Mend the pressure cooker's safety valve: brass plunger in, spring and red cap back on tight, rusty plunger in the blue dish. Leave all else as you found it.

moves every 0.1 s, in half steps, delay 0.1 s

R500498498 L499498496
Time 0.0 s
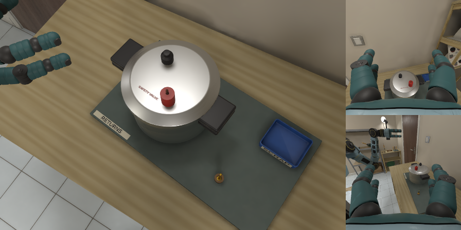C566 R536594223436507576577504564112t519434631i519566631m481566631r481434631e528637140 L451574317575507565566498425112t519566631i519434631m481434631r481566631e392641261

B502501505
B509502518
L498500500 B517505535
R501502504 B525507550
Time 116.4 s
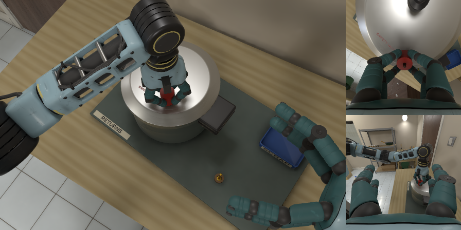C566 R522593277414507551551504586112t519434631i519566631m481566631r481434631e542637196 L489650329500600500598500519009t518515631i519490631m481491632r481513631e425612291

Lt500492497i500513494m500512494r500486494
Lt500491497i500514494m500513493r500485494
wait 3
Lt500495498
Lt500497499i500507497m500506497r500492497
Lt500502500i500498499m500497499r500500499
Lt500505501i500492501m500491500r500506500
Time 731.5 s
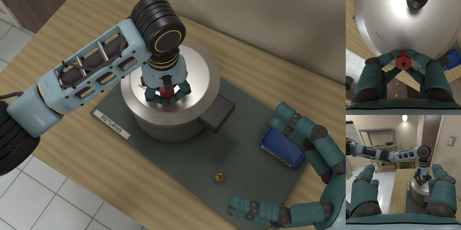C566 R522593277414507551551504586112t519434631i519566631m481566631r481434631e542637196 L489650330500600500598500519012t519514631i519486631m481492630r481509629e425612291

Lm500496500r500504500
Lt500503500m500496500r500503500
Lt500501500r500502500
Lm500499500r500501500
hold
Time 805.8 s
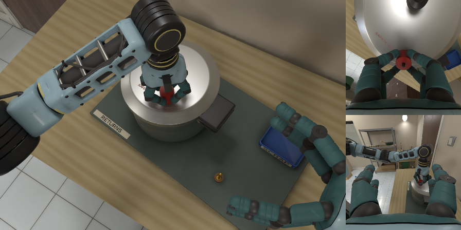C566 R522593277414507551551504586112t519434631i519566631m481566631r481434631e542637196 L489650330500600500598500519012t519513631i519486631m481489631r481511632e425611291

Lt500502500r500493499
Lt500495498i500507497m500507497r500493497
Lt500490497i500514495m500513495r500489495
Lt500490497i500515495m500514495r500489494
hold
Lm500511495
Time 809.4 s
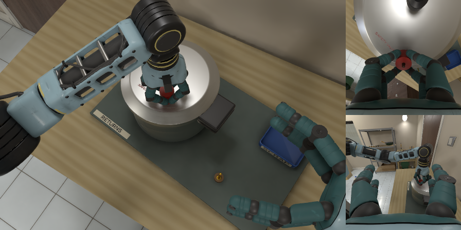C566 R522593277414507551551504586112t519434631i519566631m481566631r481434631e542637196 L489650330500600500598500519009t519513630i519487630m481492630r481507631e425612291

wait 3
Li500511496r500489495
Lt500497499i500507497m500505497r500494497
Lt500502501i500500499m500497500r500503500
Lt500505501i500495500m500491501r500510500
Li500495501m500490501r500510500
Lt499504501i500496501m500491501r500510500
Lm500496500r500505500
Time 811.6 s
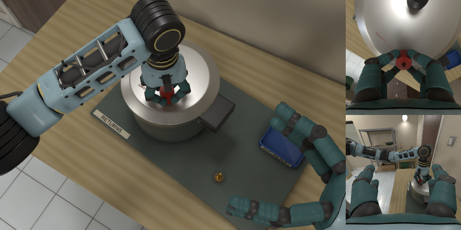C566 R522593277414507551551504586112t519434631i519566631m481566631r481434631e542637196 L489650330500600500598500519014t519515631i519485631m481489632r481511632e425612291

Lt500498499i500502499m500503499r500497498
Lt500494498i500509497m500510496r500492496
Lt500490496i500516493m500517492r500486492
Lt500490496i500516493r500485492
Lt500493497i500512495m500511495r500488495
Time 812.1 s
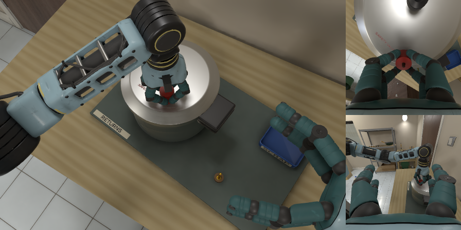C566 R522593277414507551551504586112t519434631i519566631m481566631r481434631e542637196 L489650330500600500598500519008t519512630i519488630m481492630r481508630e425612291

Lr500489495
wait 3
Lt500496499i500508497m500508497r500491497
Lt500499500i500503499m500503499r500497499
Lt500501500i500499500m500499500r500501500
Lt500503500i500497500m500497500r500503500
Lt500504500i500496500m500496500r500504500
hold
hold
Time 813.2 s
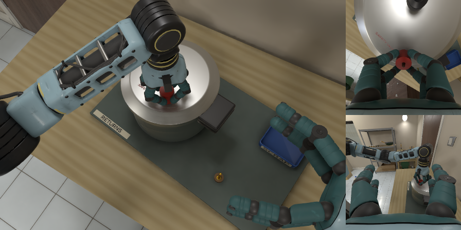C566 R522593277414507551551504586112t519434631i519566631m481566631r481434631e542637196 L489650330500600500598500519018t519517631i519483631m481488631r481512631e425611291

Lt500499499i500501499r500501499
hold
Li500501500
Lt500499500
hold
Lt499498502i500503501m500505501r500497501
Lm500505500
Lt499497501i500504501m500505500r500496501
Lt500501500i500499500m500500499r500495500
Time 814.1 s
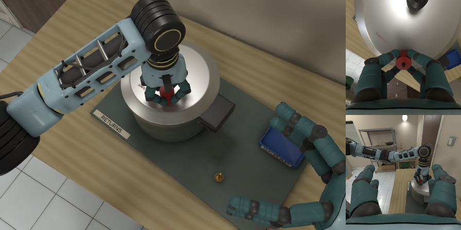C566 R522593277414507551551504586112t519434631i519566631m481566631r481434631e542637196 L489650330500600500598500519013t519514632i519485632m481490632r481511632e425611291

Li500499499r500494499
Lt500498499i500503499m500503499r500497499
Lt500493498i500511497m500510497r500492497
Lt500489496i500516494m500516494r500488494
Lr500487494
Li500513495m500513494
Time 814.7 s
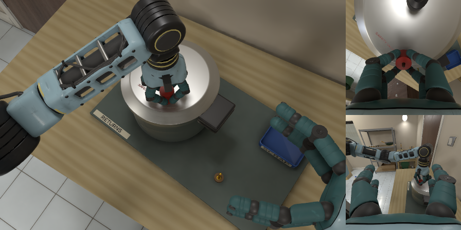C566 R522593277414507551551504586112t519434631i519566631m481566631r481434631e542637196 L489650330500600500598500519008t519512631i519488631m481492631r481509631e425612291

Lr500488494
Lt499493497
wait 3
Lt500494498i500509496m500509496r500491496
Lt500498500i500503499m500503499r500497499
Lt500501500i500499500m500499500r500501500
Lt500503500i500497500m500497500r500503500
Lt500505500i500495500m500495500r500505500
Lt499506500i500495500m500490500r500509500
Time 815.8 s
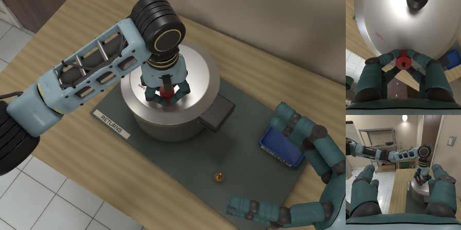C566 R522593277414507551551504586112t519434631i519566631m481566631r481434631e542637196 L489650330500600500598500519014t519515631i519485631m481489631r481511631e425612291

Lt499506500i500495500m500490500r500509500
Lt500501500i500499500m500494500r500505500
Lm500499500r500501500
Lt500498500
hold
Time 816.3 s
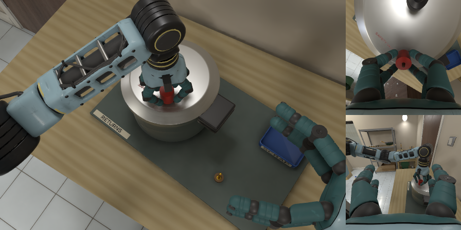C566 R522593277414507551551504586112t519434631i519566631m481566631r481434631e542637196 L489650330500600500598500519020t519518631i519482631m481482631r481518631e425612291

hold
Lt500496500i500505500m500506500r500494500
hold
Lt500496500i500505500m500506500r500494500
Li500505500m500506500r500494500
Lt500501500i500500499m500506500r500494500
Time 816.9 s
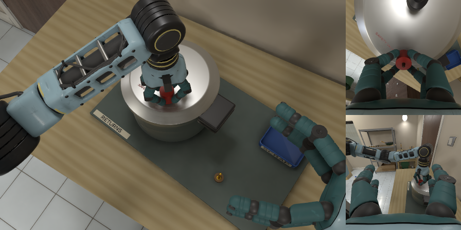C566 R522593277414507551551504586112t519434631i519566631m481566631r481434631e542637196 L489650330500600500598500519013t519515631i519486631m481488631r481513631e425611291

Lm500506500r500494500
Li500500499m500500499r500493499
Lt500495498i500509497m500507496r500492496
Lt500491497i500515495m500512494r500488494
Lt500491497i500515495m500513494r500488494
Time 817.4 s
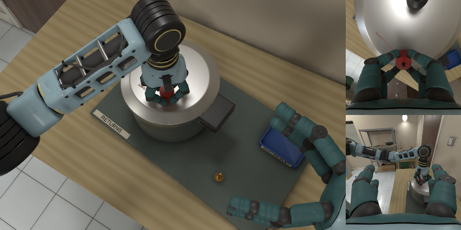C566 R522593277414507551551504586112t519434631i519566631m481566631r481434631e542637196 L489650330500600500598500519011t519514630i519486631m481491631r481509632e425612291

Lr500488494
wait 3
Lt500495499i500509497m500509497r500491496
Lt500498500i500503499m500503499r500497499
Lt500501500i500499500m500499500r500501500
Lt500503500i500497500m500497500r500503500
Lt500505499i500496499m500496499r500504499
hold
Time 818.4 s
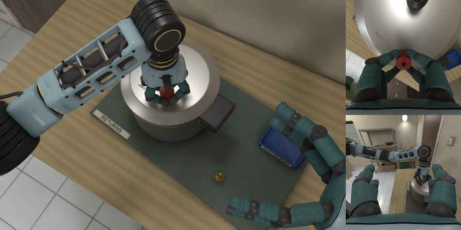C566 R522593277414507551551504586112t519434631i519566631m481566631r481434631e542637196 L489650330500600500598500519014t519516630i519485631m481489631r481511631e425612291

Li500497500m500497500r500503500
Lt500498500i500499500
Lm500499500
Lt500499500m500496500r500505500
Lt500501501
Lm500496500
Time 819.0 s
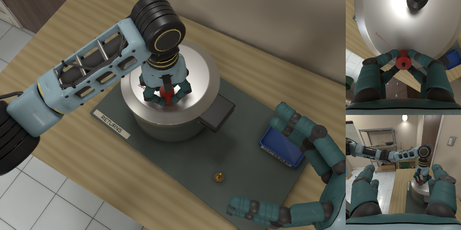C566 R522593277414507551551504586112t519434631i519566631m481566631r481434631e542637196 L489650330500600500598500519017t519516630i519483631m481485631r481516631e425611291

Lt499497501i500504501m500504501r500495500
Lm500504501r500495500
Lt500496500i500504500m500505500r500495500
Lt500501500i500501500m500506500r500494500
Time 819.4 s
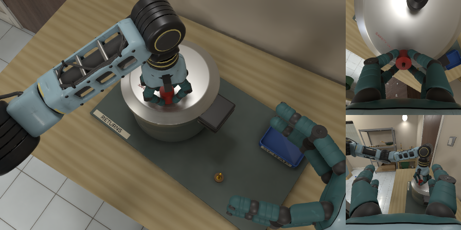C566 R522593277414507551551504586112t519434631i519566631m481566631r481434631e542637196 L489650330500600500598500519013t518515631i519485632m481486631r481514631e425611291

Lt500501500m500506500
Lm500503500r500494500
Lm500500499r500493500
Lt500497499i500505498m500505498r500495498
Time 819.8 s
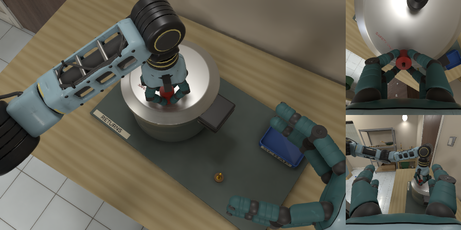C566 R522593277414507551551504586112t519434631i519566631m481566631r481434631e542637196 L489650330500600500598500519013t519515631i519485631m481490631r481509633e425612291

Lt500493498i500511496m500512495r500490495
Lt500489496i500518493m500519492r500484491
Lt500489495i500519491m500519490r500482490
Lt500494497i500512495m500512494r500488494
Lm500511495
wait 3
Lt499495499i500508497m500509496r500491496
Lt500498500i500503499m500503499r500497499
Lt500501500i500499500m500499500r500501500
Lt500503500i500497500m500497500r500503500
Lt500505500i500496500m500496500r500504500
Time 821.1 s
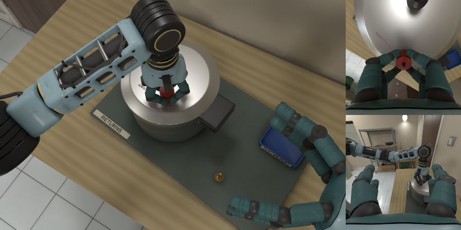C566 R522593277414507551551504586112t519434631i519566631m481566631r481434631e542637196 L489650330500600500598500519012t519514630i519486631m481491631r481510631e425612291

Lt500504500
Lm500497500r500503500
Lt500498499
hold
Lt500499500m500495500r500505500
Lt499501501i500499500
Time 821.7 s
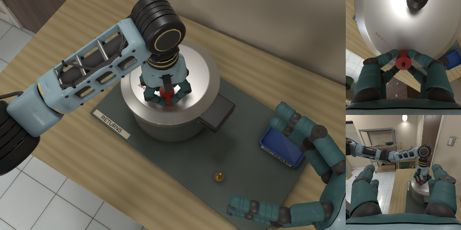C566 R522593277414507551551504586112t519434631i519566631m481566631r481434631e542637196 L489650330500600500598500519016t519516630i519483631m481486631r481515631e425611291

hold
Lt499497501i500505500m500505500r500494500
Lm500505500r500494500
Lt500495500i500505500m500505500r500494500
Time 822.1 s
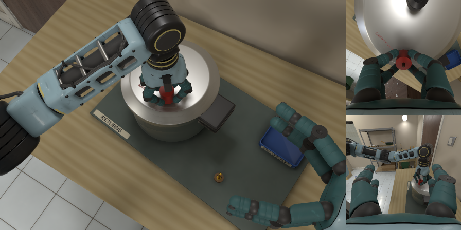C566 R522593277414507551551504586112t519434631i519566631m481566631r481434631e542637196 L489650330500600500598500519014t518515631i519485631m481486631r481514632e425612291

Lt500500499i500500499m500505500r500494500
Lt500501500m500505500r500494500
Lm500501500r500493500
Lt500497499i500504499m500504498r500495498
Lt500492497i500511496m500510495r500490494
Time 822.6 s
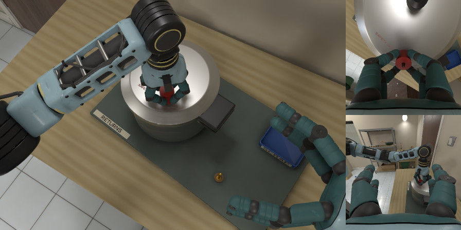C566 R522593277414507551551504586112t519434631i519566631m481566631r481434631e542637196 L489650330500600500598500519014t518515631i519485631m481489632r481509633e425612291

Lt500489495i500517493m500516492r500484491
Li500515494r500485492
Lt500494498i500511496m500511496r500489495
Lm500510496
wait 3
Lt500495498i500508497m500508496r500491496
Lt500498500i500503499m500503499r500497499
Lt500501500i500499500m500499500r500501500
Lt500503500i500497500m500497500r500503500
Lt500505500i500496500m500496500r500504500
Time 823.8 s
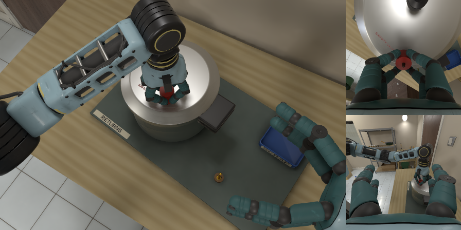C566 R522593277414507551551504586112t519434631i519566631m481566631r481434631e542637196 L489650330500600500598500519011t519513631i519486631m481491631r481510632e425612291

hold
Li500497500m500497500
Lt500499500i500499500
Li500501500m500499500
hold
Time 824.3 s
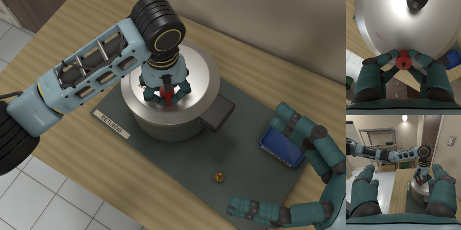C566 R522593277414507551551504586112t519434631i519566631m481566631r481434631e542637196 L489650330500600500598500519016t519516631i519484631m481486631r481513632e425611291

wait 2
Lt499496500i500504500m500504500r500494499
hold
Lm500504500
Lt500502500i500499500m500502500r500494500
Lm500499500
Lt500498499i500503499m500503499r500497498
Lt500493498i500510497m500509496r500492495
Lt500490497i500514495m500514494r500487493
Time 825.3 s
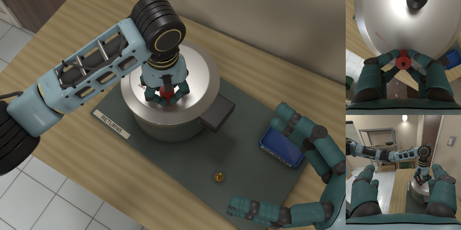C566 R522593277414507551551504586112t519434631i519566631m481566631r481434631e542637196 L489650330500600500598500519013t519515631i519485631m481489631r481509632e425612291

Lm500512495
Lr500487494
Li500512495m500511495r500487494
hold
Li500513495m500512495r500486494
Lt499493497
Lt499492497i500513494m500512494r500486493
Li500514494m500513494r500485493
hold
Lt500496498i500507497m500507497r500492496
Lt500501500i500499500m500499500r500501500
Lt500502500i500498500m500498500r500502500
Lt500504500i500496500m500496500r500504500
Lt500504500i500496500m500496500r500504500
hold
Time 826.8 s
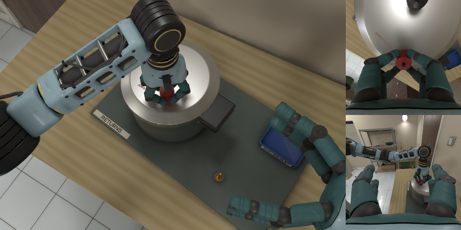C566 R522593277414507551551504586112t519434631i519566631m481566631r481434631e542637196 L489650330500600500598500519016t519516630i519484631m481488631r481511631e425612291

hold
Lt500499500i500501500
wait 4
Lt500497501i500504501m500504501r500494500
hold
Lt500496500i500505500m500505500
